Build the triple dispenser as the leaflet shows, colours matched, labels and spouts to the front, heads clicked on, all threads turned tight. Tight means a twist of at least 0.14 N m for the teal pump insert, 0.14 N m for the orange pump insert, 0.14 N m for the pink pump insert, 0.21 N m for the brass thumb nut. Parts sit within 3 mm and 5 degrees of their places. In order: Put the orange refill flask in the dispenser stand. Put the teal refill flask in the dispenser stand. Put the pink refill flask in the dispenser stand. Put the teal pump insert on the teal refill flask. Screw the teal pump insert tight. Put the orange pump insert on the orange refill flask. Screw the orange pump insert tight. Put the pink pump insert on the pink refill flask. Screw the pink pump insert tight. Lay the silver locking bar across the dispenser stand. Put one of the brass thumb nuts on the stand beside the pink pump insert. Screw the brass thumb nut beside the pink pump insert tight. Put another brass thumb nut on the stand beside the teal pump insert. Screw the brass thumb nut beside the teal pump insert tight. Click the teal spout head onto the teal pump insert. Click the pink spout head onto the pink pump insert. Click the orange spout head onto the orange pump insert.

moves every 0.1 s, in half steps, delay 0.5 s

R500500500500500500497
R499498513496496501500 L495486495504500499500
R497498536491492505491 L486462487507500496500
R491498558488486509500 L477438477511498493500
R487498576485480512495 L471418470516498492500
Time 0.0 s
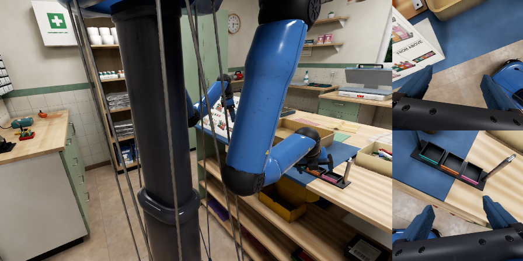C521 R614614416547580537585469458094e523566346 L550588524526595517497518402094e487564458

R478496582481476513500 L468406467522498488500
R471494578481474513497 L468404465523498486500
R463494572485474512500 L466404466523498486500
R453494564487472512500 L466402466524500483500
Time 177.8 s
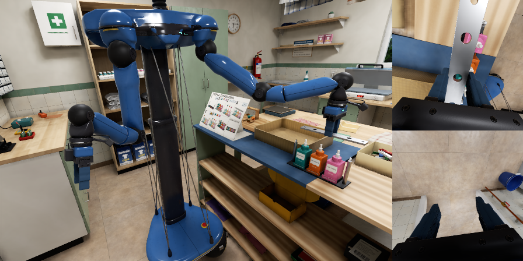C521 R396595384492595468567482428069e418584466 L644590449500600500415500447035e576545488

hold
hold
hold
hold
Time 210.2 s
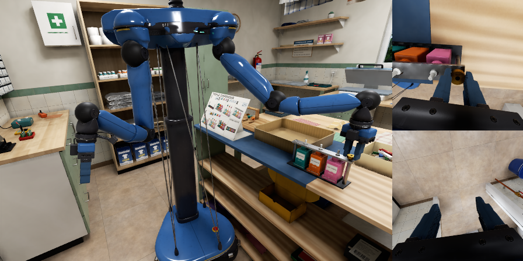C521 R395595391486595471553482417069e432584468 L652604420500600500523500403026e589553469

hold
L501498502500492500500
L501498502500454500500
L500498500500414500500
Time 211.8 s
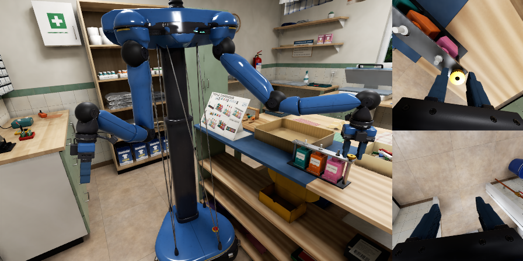C521 R395595391486595471553482417069e432584468 L652604420500600500597500476036e588553469

L500500500500394500500
L500498500500394500500
L500498500498392501500
L500500500498392501500
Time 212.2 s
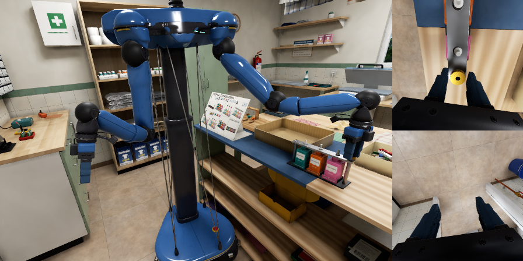C521 R395595391486595471553482417069e432584468 L651604420500600500583500556036e588553469

L501500502500392500500
L501500502500394500500
L500500500500394500500
L500500500500392500500
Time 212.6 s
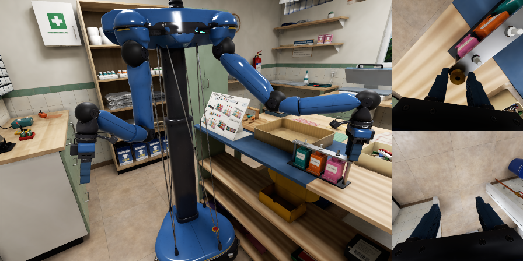C521 R395595391486595471553482417069e432584468 L652604420500600500516500599036e588553469

L500498500500392500500
L498498501498392501500
L498500501498392501500
L500500500500394500500
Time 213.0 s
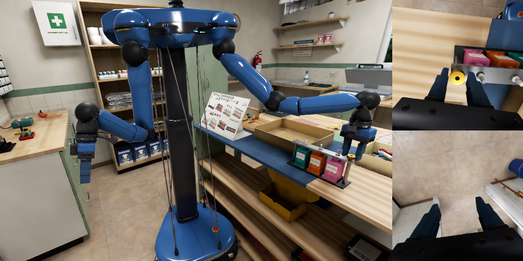C521 R395595391486595471553482417069e432584468 L652604420500600500439500579036e588553469

L500500500500394500500
L500500500500400500500
L500500500500438500500
L500498500500478500500
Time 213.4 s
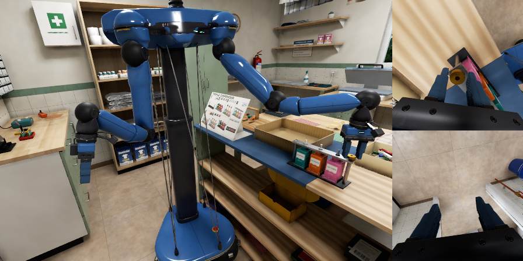C521 R395595391486595471553482417069e432584468 L651604420500600500400500508036e588554469

hold
L500498500500500500484
hold
hold
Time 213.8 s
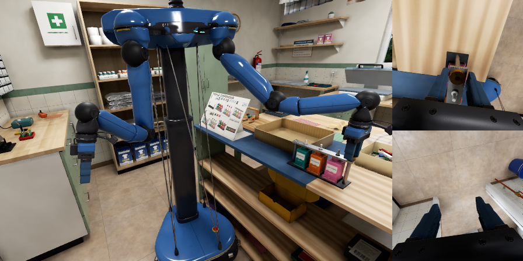C521 R395595391486595471553482417069e432584468 L652604420500600500417500445036e588553469

hold
hold
hold
hold
L498500501500500500493
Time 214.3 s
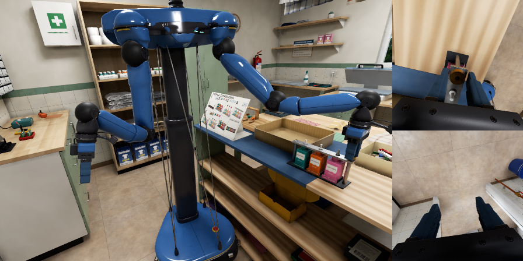C521 R395595391486595471553482417069e432584468 L652604420500600500418500443035e588553469

L498500501500500500504
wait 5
L500502500500546500500
L500504500500592500500
L500504500500608500500
L498504501500608500500
L498504501500608500500
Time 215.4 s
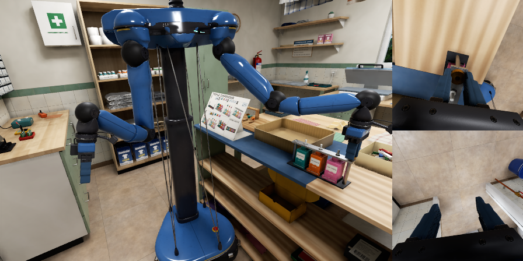C521 R395595391486595471553482417069e432584468 L652604420500600500418500443026e588553469

L498504501500610500500
L498504501500610500500
L498504501500608500500
L498504501500608500500
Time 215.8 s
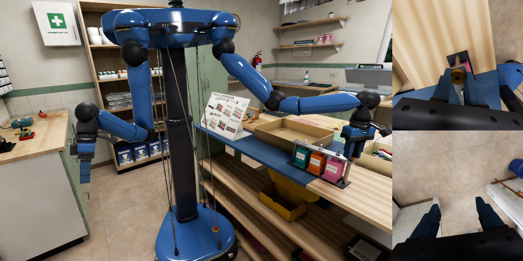C521 R395595391486595471553482417069e432584468 L652604420500600500401500514026e589553469

L498504501500608500500
L498504501500608500500
L498504501500608500500
L498504501500610500500
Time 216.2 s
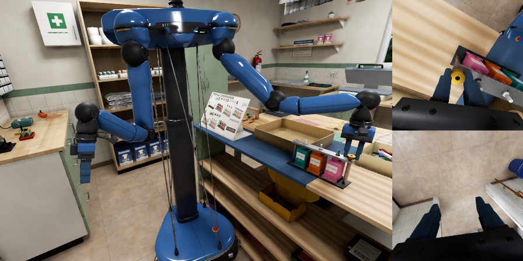C521 R395595391486595471553482417069e432584468 L652604420500600500444500583026e589553469

L498504501500610500500
L498504501500608500500
L498504501500608500500
L498504501500608500500
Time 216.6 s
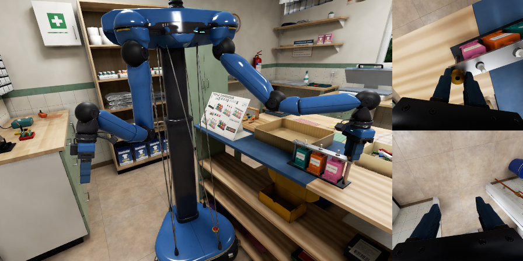C521 R395595391486595471553482417069e432584468 L652604420500600500522500598026e589553469

L498504501500608500500
L498504501502608499500
L498504501502610499500
L498504501500610500500
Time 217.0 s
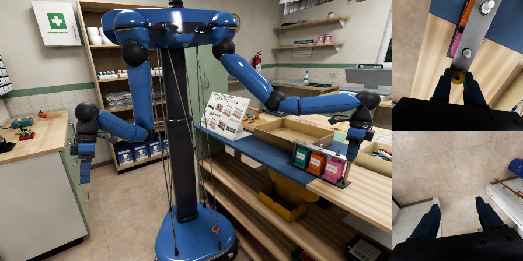C521 R395595391486595471553482417069e432584468 L652604420500600499586500550026e589553469

L498504501500608500500
L498504501500608500500
L498504501500608500500
L498504501500608500500
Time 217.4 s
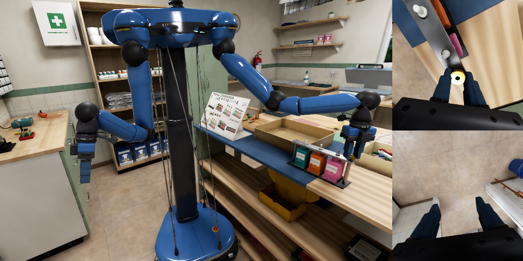C521 R395595391486595471553482417069e432584468 L652604420500600500596500471026e589553469

L498504501500610500500
L498504501500610500500
L498504501500600500510
L498504501500564500500
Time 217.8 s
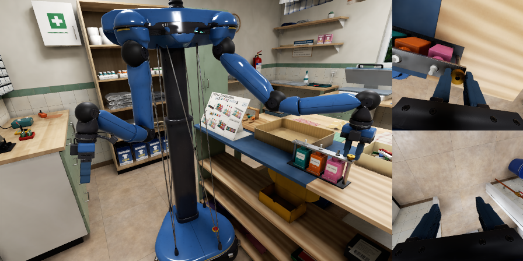C521 R395595391486595471553482417069e432584468 L652604420500600500544500410026e589553469

hold
hold
hold
hold
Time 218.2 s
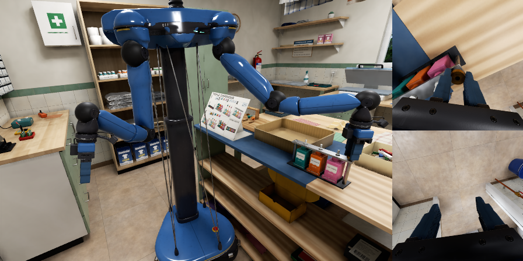C521 R395595391486595471553482417069e432584468 L652604420500600500466500406026e588553469

L502498499500492500500
L501498502500454500500
L501496502500414500500
L500498500500398500500
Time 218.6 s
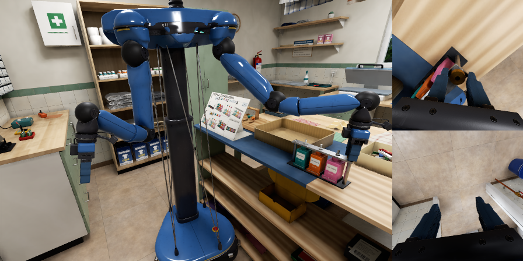C521 R395595391486595471553482417069e432584468 L651605420500600500457500410036e588554469

L500498500500394500500
L500498500500392500500
L500498500500392500500
L500498500500392500500
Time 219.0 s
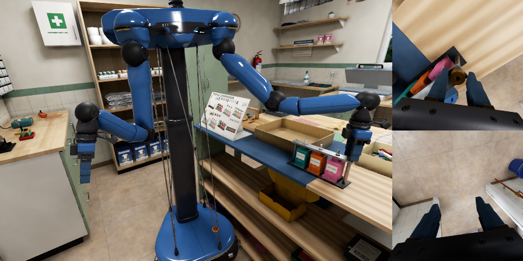C521 R395595391486595471553482417069e432584468 L651605421500600500490500401036e588553469

L500500500500392500500
L500500500500392500500
L500500500500394500500
L500500500500394500500
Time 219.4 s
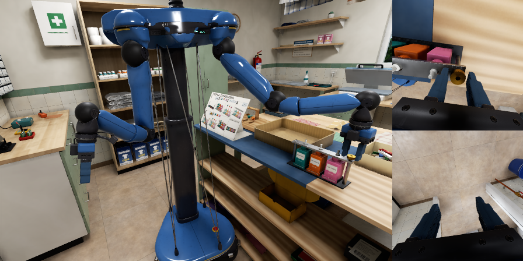C521 R395595391486595471553482417069e432584468 L652604420500600500566500425036e588553469

L500500500500392500500
L498498501500392500500
L498498501498394501500
L501500502498392501500
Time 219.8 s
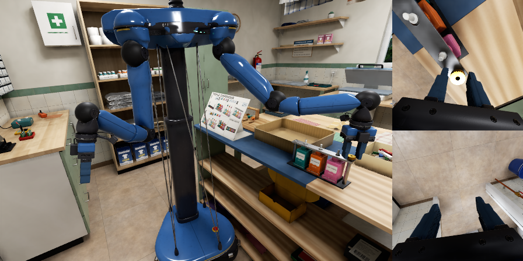C521 R395595391486595471553482417069e432584468 L652604420500600500600500497036e588553469

L501500502500392500500
L500500500500392500500
L500500500500394500500
L500498500500394500500
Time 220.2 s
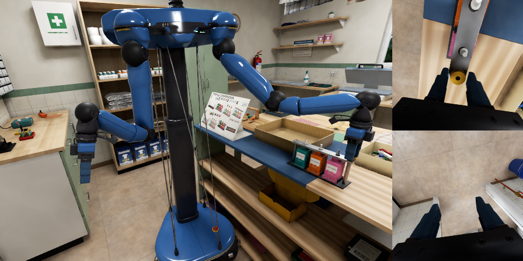C521 R395595391486595471553482417069e432584468 L651604420500600500570500571036e588554469

L500498500500392500500
L500500500500394500500
L500500500498394501500
L500498500498392501500
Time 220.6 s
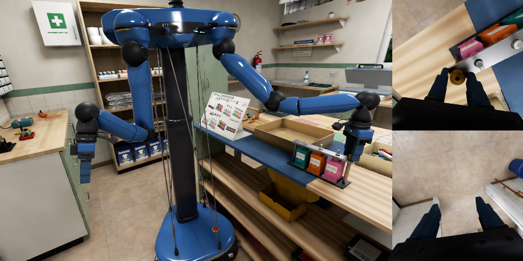C521 R395595391486595471553482417069e432584468 L652604420500600500496500600036e588554469

L500500500500392500500
L500500500500392500500
L498500501500392500500
L499500502500394500500
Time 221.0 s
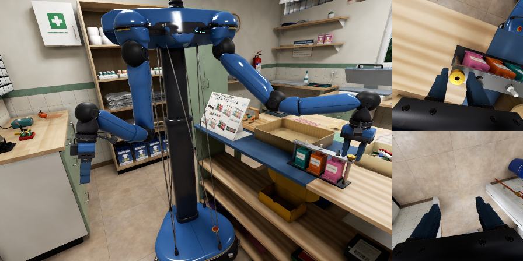C521 R395595391486595471553482417069e432584468 L652604420500600500424500565036e588553469

L500498500500402500500
L500498500500438500500
L500500500500478500500
L500500500
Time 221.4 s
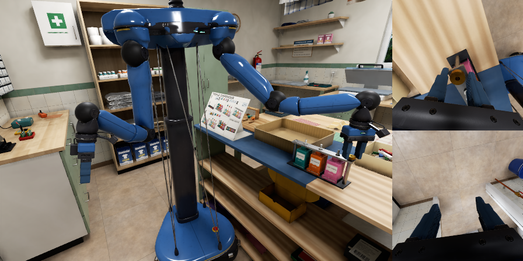C521 R395595391486595471553482417069e432584468 L651604420500600500401500488036e588553469

L500498500500500500484
hold
L500500500
hold
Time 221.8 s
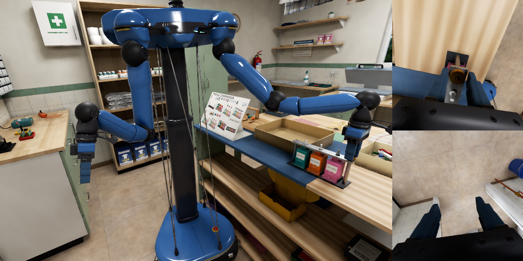C521 R395595391486595471553482417069e432584468 L651604420500600500418500443036e588553469

hold
hold
hold
L500500500500500500493
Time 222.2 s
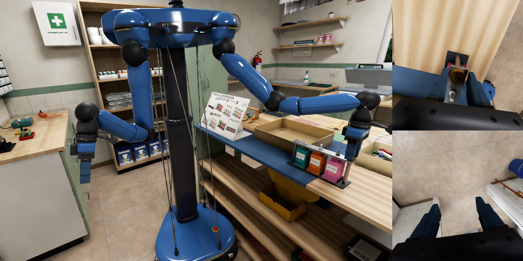C521 R395595391486595471553482417069e432584468 L652604420500600500418500443029e588553469

L500500500500500500504
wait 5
L500502500500546500500
L500502500500592500500
L500502500500606500500
L500504500500608500500
L500502500500608500500
L498502501500606500500
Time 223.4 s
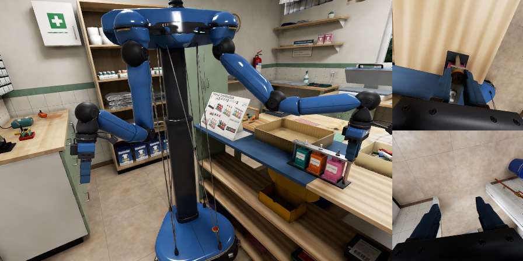C521 R395595391486595471553482417069e432584468 L652604420500600500415500447026e589553469

L498502501500608500500
L498502501500608500500
L498502501500608500500
L498502501500608500500
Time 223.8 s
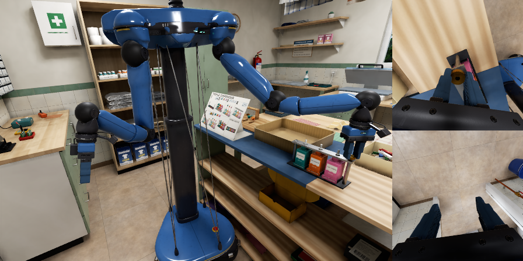C521 R395595391486595471553482417069e432584468 L652604420500600500403500525026e589553469

L498502501500608500500
L498502501500608500500
L498502501500606500500
L498502501500606500500
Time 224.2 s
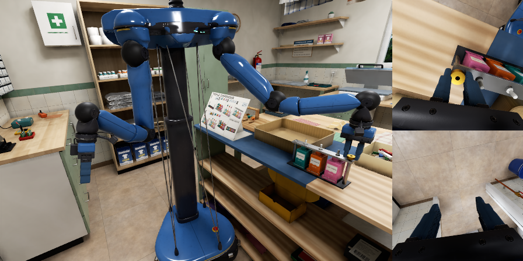C521 R395595391486595471553482417069e432584468 L652604420500600500452500588026e588553469

L498504501500608500500
L498504501500608500500
L498502501500608500500
L498502501502606499500
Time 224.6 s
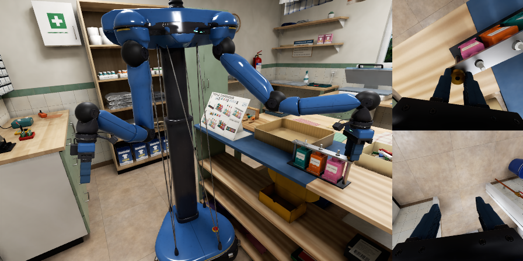C521 R395595391486595471553482417069e432584468 L652604420500600500532500595026e588553469

L498502501502606499500
L498502501500608500500
L498502501500608500500
L498502501500608500500
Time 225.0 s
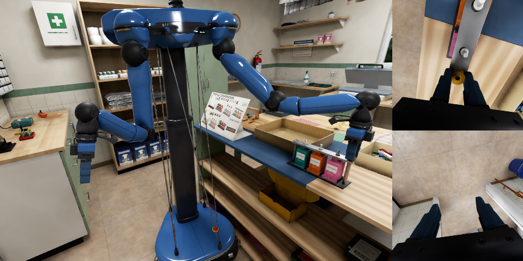C521 R395595391486595471553482417069e432584468 L652604420500600499591500540026e589553469

L498502501500608500500
L500502500500608500500
L500502500500608500500
L500502500500608500500
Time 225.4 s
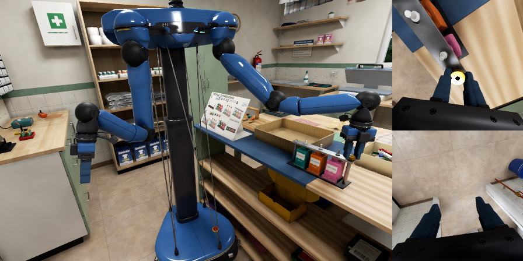C521 R395595391486595471553482417069e432584468 L652604420500600500592500461026e589553469

L500502500500608500500
L500502500500600500510
L500502500500562500500
hold
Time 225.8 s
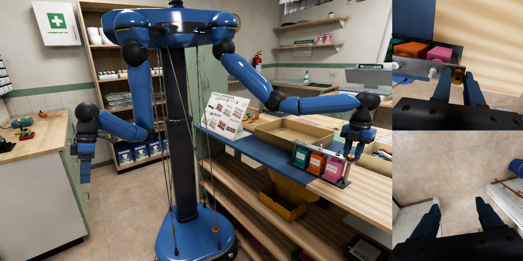C521 R395595391486595471553482417069e432584468 L652605420500600500534500406026e589553469

L500502500
L500500500500492500500
L500498500500456500500
L500496500500416500500
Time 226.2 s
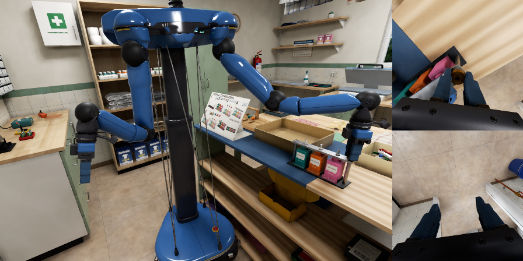C521 R395595391486595471553482417069e432584468 L652605420500600500460500408026e589553469

L499496502500398500500
L501498502500394500500
L500500500500394500500
L500498500500394500500
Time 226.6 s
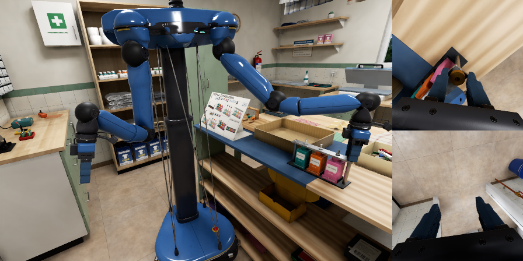C521 R395595391486595471553482417069e432584468 L652605420500600500463500407036e589553469

L500498500500396500500
L500500500500396500500
L500500500500394500500
L500500500500394500500
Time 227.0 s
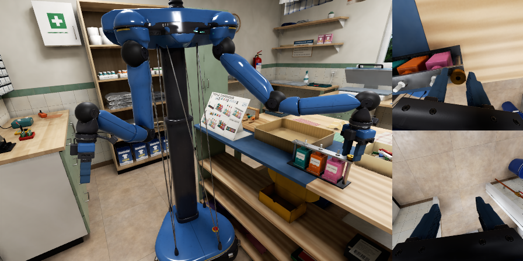C521 R395595391486595471553482417069e432584468 L652605421500600500538500408036e589553469

L500498500500396500500
L500498500500396500500
L500500500500396500500
L498500501500394500500
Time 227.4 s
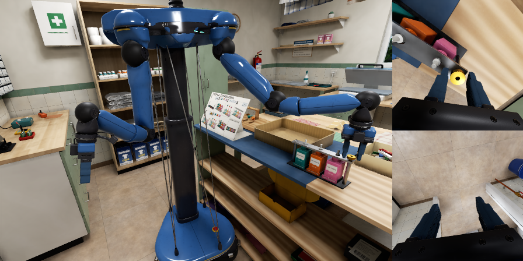C521 R395595391486595471553482417069e432584468 L652605420500600500593500463036e588553469

L498498501500394500500
L500500500500394500500
L500500500498394501500
L500498500498396501500
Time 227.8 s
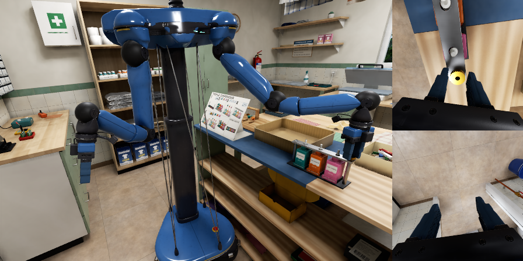C521 R395595391486595471553482417069e432584468 L652605420500600500591500542036e588553469

L501498502500396500500
L500500500500396500500
L500500500500396500500
L500500500500394500500
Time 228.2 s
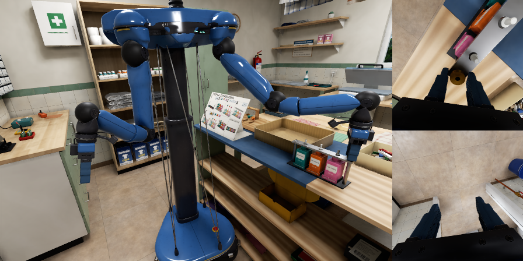C521 R395595391486595471553482417069e432584468 L651605420500600500532500595036e588554469

L500498500500394500500
L500500500498396501500
L500500500498396501500
L499500502500402500500
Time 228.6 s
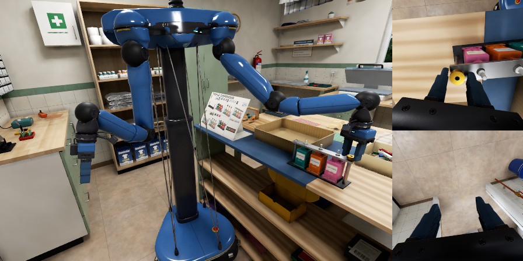C521 R395595391486595471553482417069e432584468 L651605420500600500455500589036e588553469

L501498502500440500500
L500500500500480500500
L500500500500496500500
L500498500500500500484
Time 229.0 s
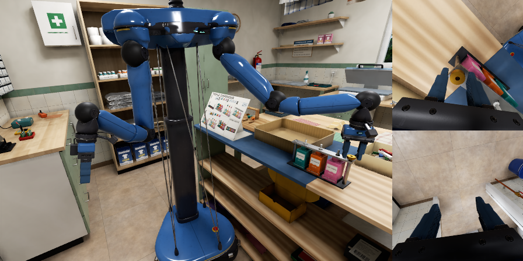C521 R395595391486595471553482417069e432584468 L652605420500600500404500529036e588553469

L500498500
hold
hold
hold
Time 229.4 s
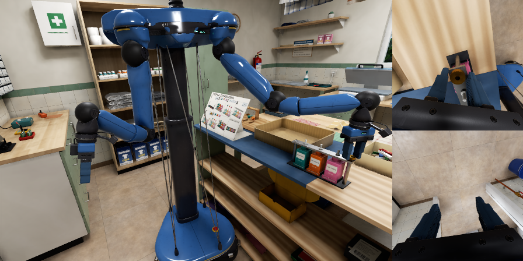C521 R395595391486595471553482417069e432584468 L652605420500600500400500492036e588553469

hold
hold
L498500501500500500493
L498500501500500500504
hold
